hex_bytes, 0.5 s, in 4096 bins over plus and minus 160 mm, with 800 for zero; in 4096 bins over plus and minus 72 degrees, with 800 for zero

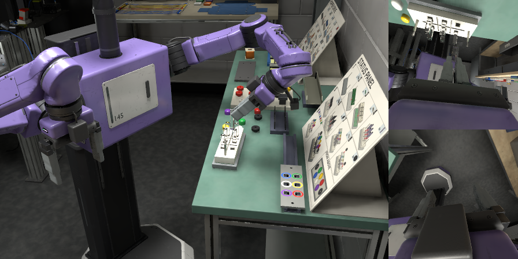R -266 470 699, 0 100 0, -67 0 -74, 94. L 100 517 1003, -68 71 17, -24 0 -97, 10. Camera 672, -2 49 87, 100 4 0

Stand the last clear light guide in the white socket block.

800800800800800800000900803900800800800FF0
